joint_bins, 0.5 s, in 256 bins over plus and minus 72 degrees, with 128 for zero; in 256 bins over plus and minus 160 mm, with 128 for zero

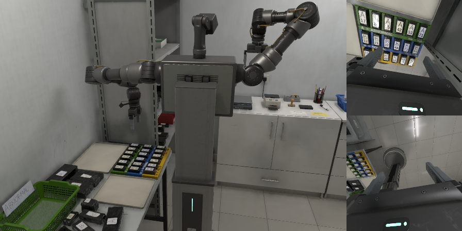R joints -16 137 55 132 -73 50 170, 339 -306 1389, 0 0 -100, 0 -100 0, 110. L joints 63 76 -89 135 -76 -22 52, 286 424 991, 0 0 -100, 100 -5 0, 110. Torso joints 905. Base. Camera -1336 -99 1729, 91 15 -37, 16 -99 -1

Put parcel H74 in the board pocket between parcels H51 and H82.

done
